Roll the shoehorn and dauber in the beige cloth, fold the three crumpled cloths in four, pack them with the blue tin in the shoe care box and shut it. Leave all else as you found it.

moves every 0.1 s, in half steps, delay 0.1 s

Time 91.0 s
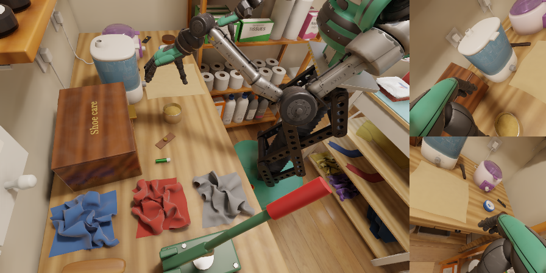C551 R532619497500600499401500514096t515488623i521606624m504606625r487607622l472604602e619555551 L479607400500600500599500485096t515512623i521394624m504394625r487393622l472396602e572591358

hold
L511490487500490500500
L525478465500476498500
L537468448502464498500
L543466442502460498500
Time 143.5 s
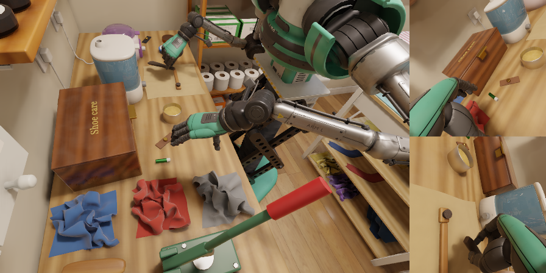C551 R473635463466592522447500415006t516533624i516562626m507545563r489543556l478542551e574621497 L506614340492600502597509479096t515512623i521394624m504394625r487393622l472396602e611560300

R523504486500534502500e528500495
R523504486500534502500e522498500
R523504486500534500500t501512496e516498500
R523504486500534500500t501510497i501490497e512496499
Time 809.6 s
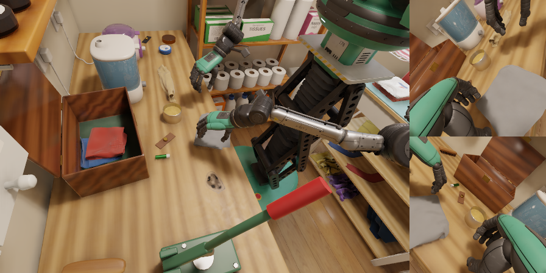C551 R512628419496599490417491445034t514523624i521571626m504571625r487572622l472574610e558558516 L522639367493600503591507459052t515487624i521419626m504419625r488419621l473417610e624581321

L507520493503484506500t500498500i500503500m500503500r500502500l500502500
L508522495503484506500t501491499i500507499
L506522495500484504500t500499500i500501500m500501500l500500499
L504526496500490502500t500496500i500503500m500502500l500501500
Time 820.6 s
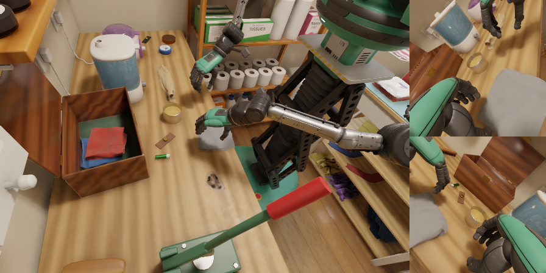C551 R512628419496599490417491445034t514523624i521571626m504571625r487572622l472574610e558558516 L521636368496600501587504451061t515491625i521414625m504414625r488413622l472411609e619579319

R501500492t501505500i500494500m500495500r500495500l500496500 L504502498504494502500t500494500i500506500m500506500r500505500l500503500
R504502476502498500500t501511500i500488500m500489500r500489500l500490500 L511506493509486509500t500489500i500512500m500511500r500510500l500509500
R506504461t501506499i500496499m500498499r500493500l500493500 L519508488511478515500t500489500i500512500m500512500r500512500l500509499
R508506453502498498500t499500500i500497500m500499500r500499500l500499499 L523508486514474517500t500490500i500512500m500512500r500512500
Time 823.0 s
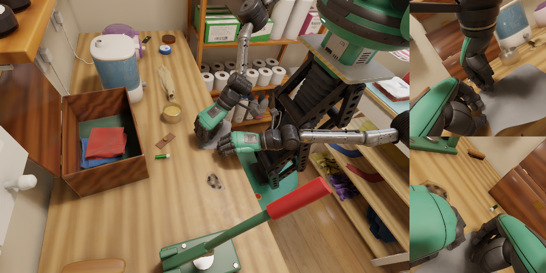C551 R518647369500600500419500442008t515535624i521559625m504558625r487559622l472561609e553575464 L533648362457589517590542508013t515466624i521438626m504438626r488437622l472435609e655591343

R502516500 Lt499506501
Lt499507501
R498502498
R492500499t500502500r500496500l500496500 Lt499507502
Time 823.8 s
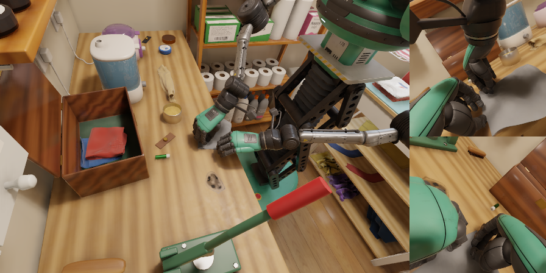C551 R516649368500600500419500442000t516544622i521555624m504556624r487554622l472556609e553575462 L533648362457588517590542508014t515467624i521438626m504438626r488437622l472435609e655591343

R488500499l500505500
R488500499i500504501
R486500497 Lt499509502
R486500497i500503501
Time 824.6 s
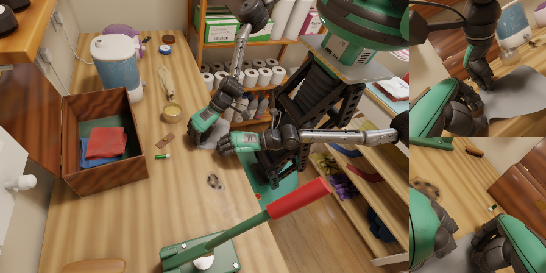C551 R511649368500600500418500442008t515535624i521558625m504558625r487559622l472561609e552574461 L532648362457588517590543508015t515468624i521438626m504438626r488437622l472435609e655591343

R490502499i500503501 Lt499510502
hold
R498500500 Lt499511502
hold
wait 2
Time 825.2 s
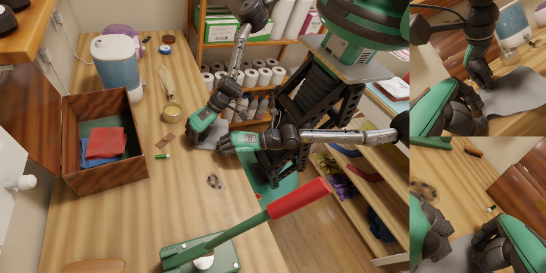C551 R510649368500600500419500442009t515535624i521559626m504559625r487559622l472561609e552573460 L532648362457588517590543508016t515469624i521438626m504438626r488437622l472435609e655591343

Ri500501501
R500500500
R500488500
R500476500
R498468498i500500499
R500466502t500498500i500501499m500502500r500503500l500503500
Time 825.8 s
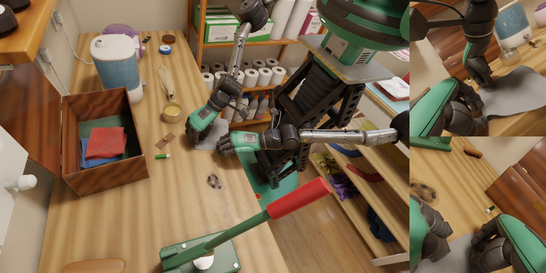C551 R510646368500600500419500442009t515535624i521560627m504559625r487559622l472561609e551573461 L532648362457588517590543508016t515469624i521438626m504438626r488437622l472435609e655591343

R500460520t500494500i500504499m500506500r500506500l500506500 L504500498
R502454540 L504494496
R503450550e482482564 L503488494
R503452556t500498500i500502500r500502500e484480566 L503482494t499509501i500497500m500497500r500497500l500497500
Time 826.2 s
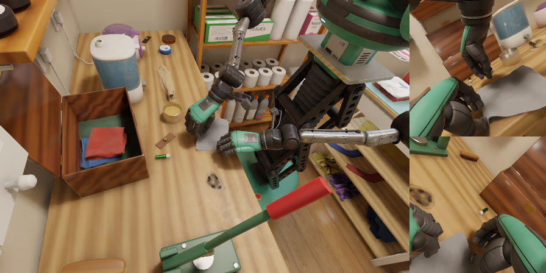C551 R510637373499600500419499442019t515530624i521563625m504564625r487564622l472566609e549571470 L533647362457589517590542508021t515474625i521438626m504438626r488437622l472435609e655590342

R501460572t500498500i500503500m500502500r500503500l500502500e489480577 L497458490t500507500i500496500m500496500r500496500l500496500
R500472588t500498500m500502500l500502500e499482591 L489438491t501496499i500498500m500498500r500498500l500498500
R501484590498502500500t500492500i500508500m500508500r500507500l500508500 L482446498495508494500t501497499i500494500m500494500r500494500l500494500
R504492584496506500500t500491500i500508500m500509500r500508500l500509500 L478472506493516487500t501502499i500489500m500489500r500489500l500489500
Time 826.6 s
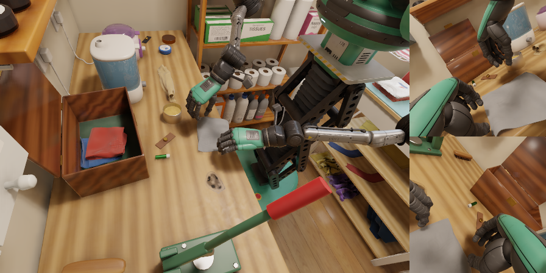C551 R511630388499600500419499442024t515528624i521566625m504566625r487567622l473569609e548567487 L532638360457589517590542508029t515478625i521435626m504435626r488434622l472432609e655589337

R505498578496508500500m500507500 L477490510490522483500
R505498576496508502500i500503500 L479494510490522481500
R505498576496508502500 L479494512490522481500
R505498578496506502500 L479492514490522481500e435474450
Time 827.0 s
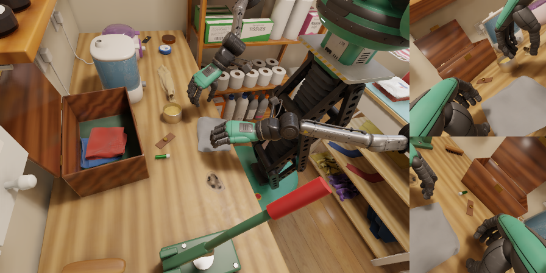C551 R511629403497600497416496446040t515520624i521574625m504574625r487575622l473577609e553565502 L528636362471594516595531492043t515482625i521424626m504424626r488423622l472421609e643585325

R505498578496506502500 L481494514490522483500
R505498572496506502500 L483494510490522483500
R502498546496506500500 L489496507495514488500
R502498518 L494496503
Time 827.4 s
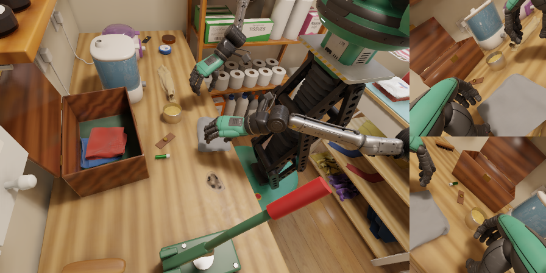C551 R512628418495600494413493450040t515519624i521574625m504574625r487575622l473577609e558561514 L525635364484598513595518476043t515482625i521424626m504424626r488423622l472421609e632581319

hold
hold
hold
R500502504t500495500i500505500m500505500r500505500l500505500 L497500506498514500500
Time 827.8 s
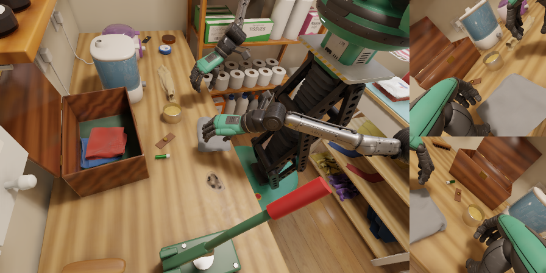C551 R513628419496600493413493451040t515519624i521574625m504574625r487575622l473577609e558561514 L524635364485598513595517476043t515482625i521424626m504424626r488423622l472421609e632581319

R501502508502502500500t500492500i500508500m500508500r500508500l500507500e498494502 L495502513496528498500
R501502510l500507500e498494504 L493504513494534499500
R501502510502504502500e500496504 L495506513494534499500
R501502510 L495504513494534499500
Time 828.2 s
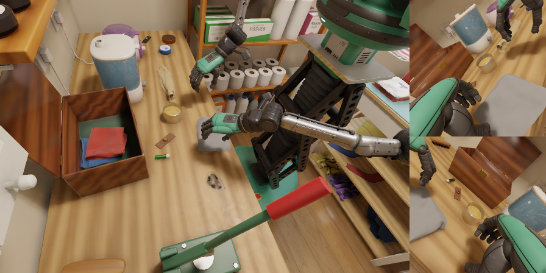C551 R513629420496600494413493452054t515512624i521581625m504582625r487582622l472584609e558560515 L524636367488599512590516459043t515482625i521424626m504424626r488423622l472421609e625577315

R501500510 L495502513496534498500
R501500508500502500500 L495502515496534498500
R503502508502504500500 L495504515496536498500
R503502510 L493502515494536499500
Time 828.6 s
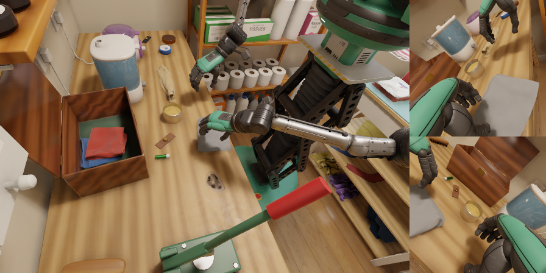C551 R513629422495600495412493454056t515512624i521582625m504582625r487582622l472585609e559560516 L523637369492599511577513438043t515482625i521424626m504424626r488423622l472421609e618574314

R501502510502502502500 L493504515494534499500
R501500510500504502500 L495504515494534499500
R501500510 L497504514496534498500
R503502510502504500500 L495502515496536498500
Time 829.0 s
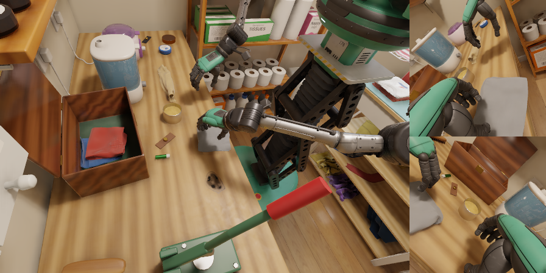C551 R513629424494600496411493456056t515512624i521582625m504582625r487582622l472585609e560560517 L522638372495600508560509421043t515482625i521424626m504424626r488423622l472421609e611573317

R501502508 L495504515494536499500
R500500504 L495504515494534499500
L493506515494532499500
L496522516496528498500
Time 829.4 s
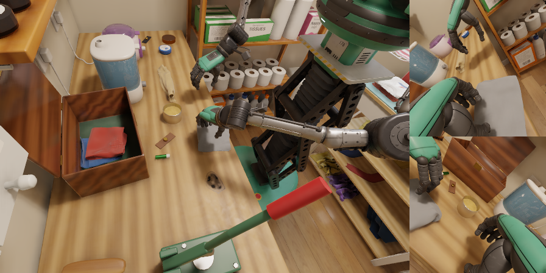C551 R513630426494600497410493457056t515512624i521582625m504582625r487582622l472585609e560559517 L521639375498600505539506408043t515482625i521424626m504424626r488423622l472421609e604573321

L498538520498522498500
L501540514500512500500
L501530506
L500526498500500500500
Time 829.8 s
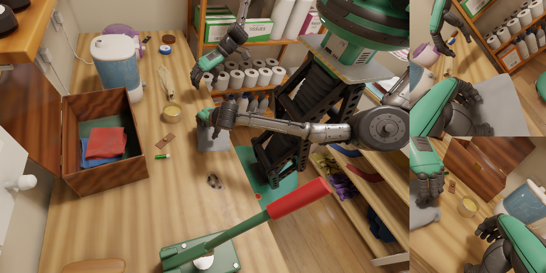C551 R513630426494600497410493457056t515512624i521582625m504582625r487582622l472585609e560559517 L521645378499600504527504404043t515482625i521424626m504424626r488423622l472421609e600575326

L500522498
L500514500
L500506500
L498502498500490500500
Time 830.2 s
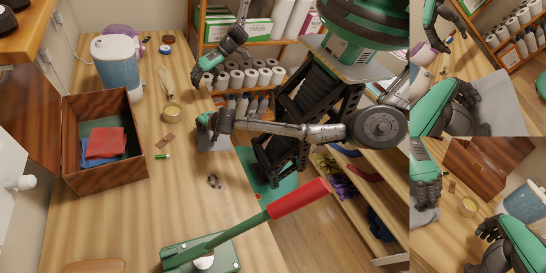C551 R513630425494600497410493457056t515512624i521582625m504582625r487582622l472585609e560559517 L520649378499600504527505404043t515482625i521424626m504424626r488423622l472421609e600576327

L493502495500480500500
L491502493500472500500
L489502493500466500500i500499500m500500499
R500500500 L489502493498462500500
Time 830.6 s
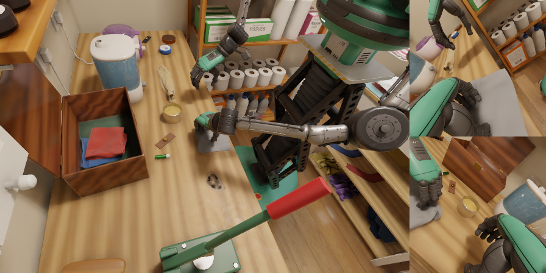C551 R513630425494600497410493457056t515512624i521582625m504582625r487582622l472585609e560559517 L519649377498600505540505408043t515482625i521424625m504424626r488423622l472421609e603577326

L491502493498460500500e519500484
L493502495498460500500
L493502495500460500500
L496502496500458500500
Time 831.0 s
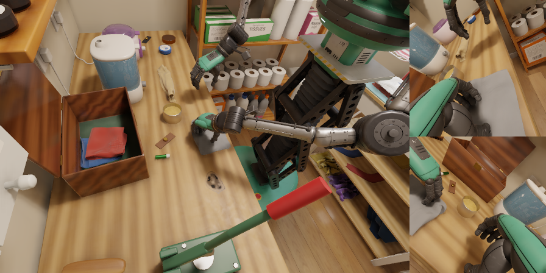C551 R513630426494600497410493457056t515512624i521582625m504582625r487582622l472585609e560559517 L517649376497600503563504422044t515482625i521423625m504424625r488423622l472421609e606577324

L496502496500458500500
L498502496498458500500
L500502496498460500500
L502502498500460500500
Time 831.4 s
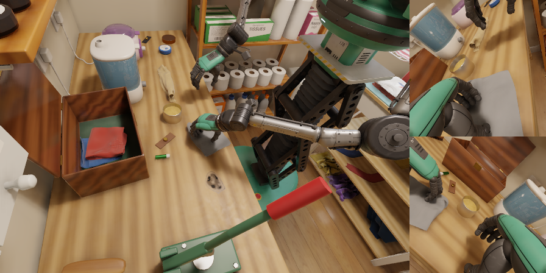C551 R513630426494600497410493457056t515512624i521582625m504582625r487582622l472585609e560559517 L517649375496600503582504443044t515482625i521424625m504424625r488423622l472421609e611580324

L504502498500458500500
L506502499500458500500
L508502501498458500500
L510502501498458500500
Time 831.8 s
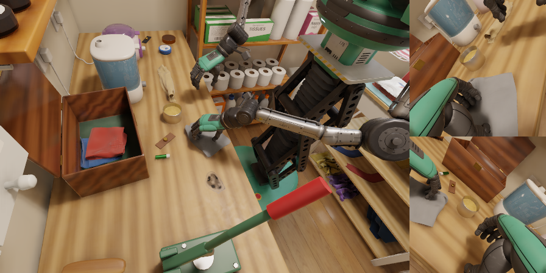C551 R513630426494600497410493457056t515512624i521582625m504582625r487582622l472585609e560559517 L517649375496600502594505467044t515482625i521423625m504424625r488423622l472421609e617585329

L512502503498458500500i500501500
L514504503500460500500
L514504503500460500500
L516504504500458498500
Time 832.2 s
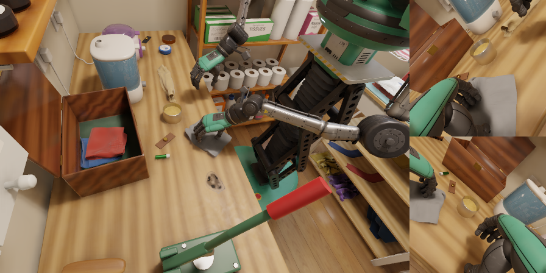C551 R513630426494600497410493457056t515512624i521582625m504582625r487582622l472585609e560559517 L519649376495600501600505494044t515482625i521423625m504424625r488423622l472421609e622590337

L519504506498458498500t500501500
L518502504498460498500
L516502504498462500500i500502500
L515504505500466500500
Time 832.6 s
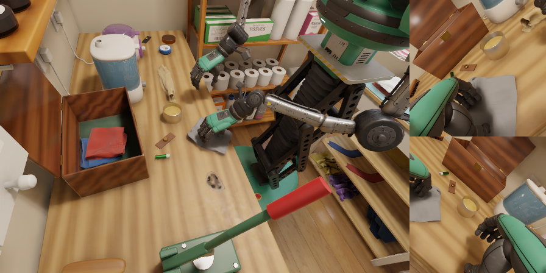C551 R513630426494600497410493457056t515512624i521582625m504582625r487582622l472585609e560559517 L522649377495600499598505522044t515483625i521423625m504424625r488423622l472421609e626594346

L515504505500470500500
L510504503500480498500
hold
Li499502499
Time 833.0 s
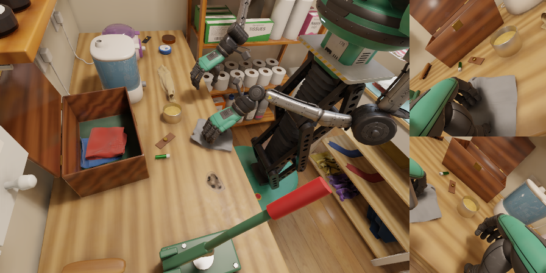C551 R513630426494600497410493457056t515512624i521582625m504582625r487582622l472585609e560559517 L524649378495600499592505538044t515483625i521423626m504424625r488423622l472421609e627595351

hold
Lt500500499
hold
Lm500500501
Lt500501500i500501501
R496498504 L502502500500494500500
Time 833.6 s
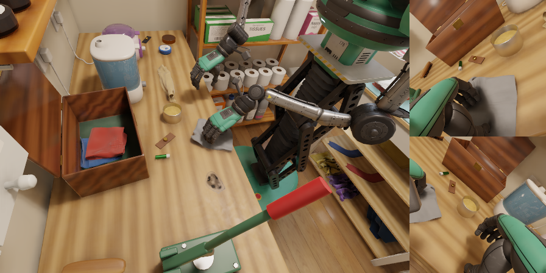C551 R513630426494600497410493457056t515512624i521582625m504582625r487582622l472585609e560559517 L524649378495600498592505538044t515483624i521424625m504424625r488423622l472421609e627595351

R487498511500502500500 L504502500500486500500t500500501e494500503
R479496516500504500500 L506504501500476498500e486498501
R478496518500504500500 L508504503500472498500i500501500e480496502
R478494518500504500500 L509504507500470498500e478498506
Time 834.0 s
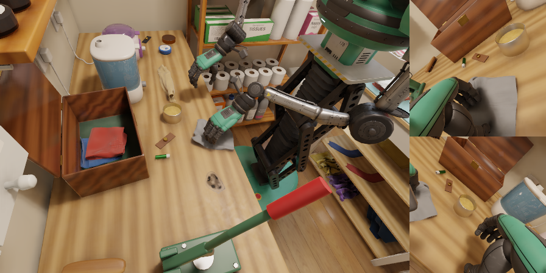C551 R510629428494600497409493458056t515512624i521582625m504582625r487582622l472585609e560558518 L525649378495600498586505550043t515482625i521424626m504424626r488423622l472421609e625595351

R478496518500504500500 L509504509500470498500m499500500e481500512
R483498514 L511504511500470500500e486502523
R491498507 L511504511500472500500
L513504513502474498500
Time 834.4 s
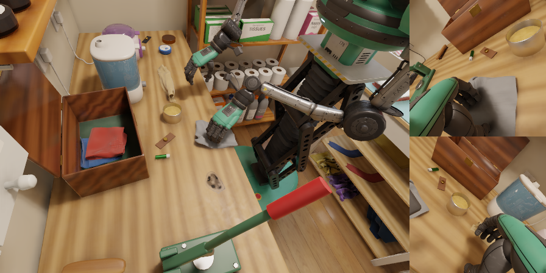C551 R507628431494600497409493460056t515512624i521582625m504582625r487582622l472585609e560557519 L527649380495600497575506566043t515482625i521424626m503424626r488423622l472421609e622595355

L513504511502476498500
L511504509500482498500
Lt501501499m501500499
L504496502
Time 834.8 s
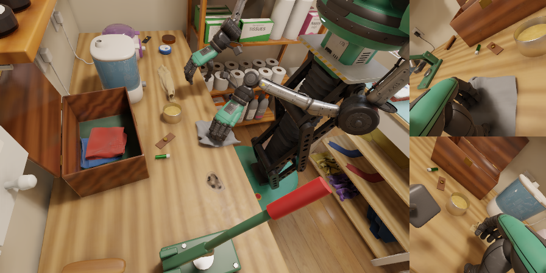C551 R507628431494600497409493460056t515512624i521582625m504582625r487582622l472585609e560557519 L528649382496600496567505574043t515482624i521424626m504424625r488423622l472421609e622596359

L502484500502504498500i501501500
L502470498502506500500t500501500e500498482
L500464498500508500500t500500501m500500501e491496469
L503466494498514502500t500506501i500493500m500494501r500494500l500494500e498494454
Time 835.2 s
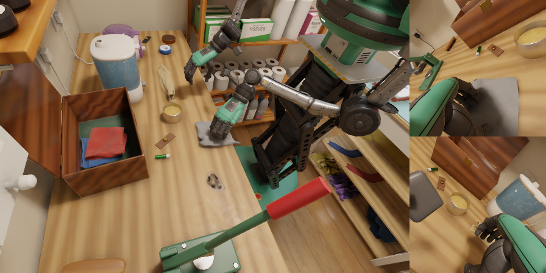C551 R507628431494600497409493460056t515512624i521582625m504582625r487582622l472585609e560557519 L529644381497600497569505572044t515483624i522425626m504424625r488423622l472421609e621595356

L511476487498526504500i499493500e517494444
L518482482499534508500e536492436
L522486480497536508500
R509500489498498502500t500498500i500502500m500502500r500502500l500502500 L522484480497538510500
